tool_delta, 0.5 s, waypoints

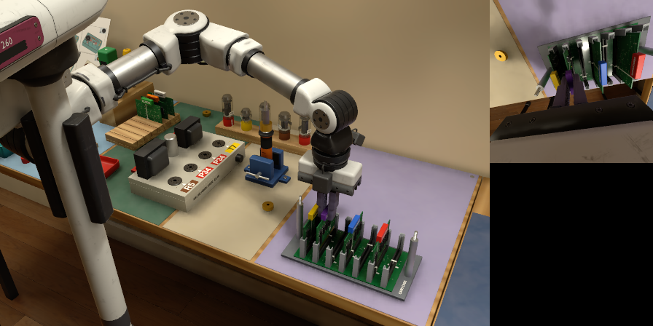R 137 648 794, 0 100 0, 86 0 -51, 9. Base. Camera 751, -2 55 83, 100 4 0

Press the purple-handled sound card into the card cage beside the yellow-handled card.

R500500526500500500491 B500500500
